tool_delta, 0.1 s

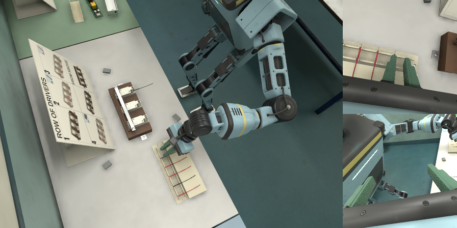R -1 657 883, 77 35 -53, -59 10 -80, 110. L 58 952 293, -53 82 -24, -42 0 91, 16. Base. Camera 1005, 8 90 43, 100 -9 0

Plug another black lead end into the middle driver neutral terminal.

R500500500 L491489515500500500500 B500500500
